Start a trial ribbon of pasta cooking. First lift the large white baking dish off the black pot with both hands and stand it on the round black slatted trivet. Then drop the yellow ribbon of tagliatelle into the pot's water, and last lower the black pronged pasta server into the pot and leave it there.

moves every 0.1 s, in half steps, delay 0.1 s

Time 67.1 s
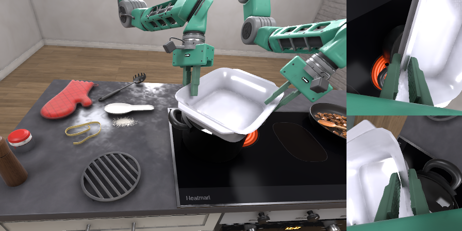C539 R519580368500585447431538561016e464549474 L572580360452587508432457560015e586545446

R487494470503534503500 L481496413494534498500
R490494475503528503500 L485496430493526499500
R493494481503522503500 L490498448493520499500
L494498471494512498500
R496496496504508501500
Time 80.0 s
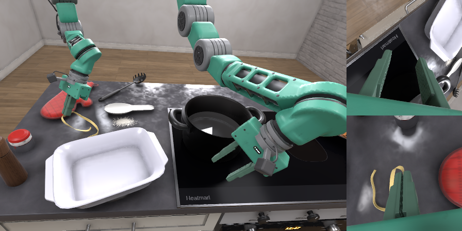C539 R411622391469584455419501559001e383580500 L538601326450586509436456562044e537559408

R531388474497488503500
R543396466496488502500
R553400459496488502500
R562408451496488502500
R568416448496488502500
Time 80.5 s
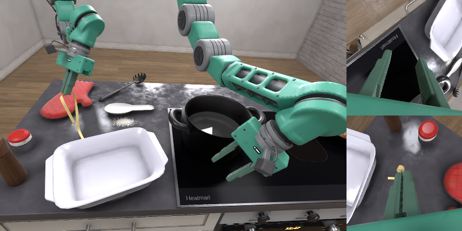C539 R421595383472582450413501550001e388578490 L538601326450586509435456562044e537559408

R572422446497488503500
R573424445499490501500
R576422442497490500500
R575424443497488500500
R575424446496488502500
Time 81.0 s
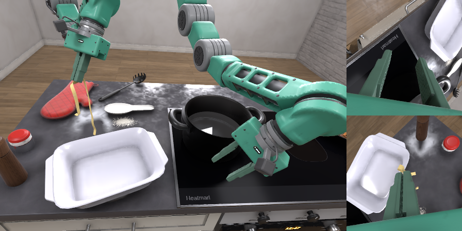C539 R441574368476580445409500541001e405571466 L538601326450586509435456562044e537559408

R575422443496488502500
R575424443494490500500
R575424443496490499500
R576424445497488500500
R575424446496488502500
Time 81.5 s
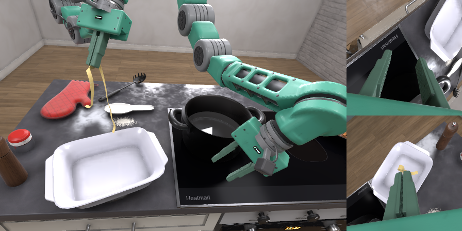C539 R458556355480579441406501533001e418562452 L538601326450586509435456562044e537559408

R571428448496488502500
R566434449497490500500
R554446457497492500500
R539462471497494500500
R520482486
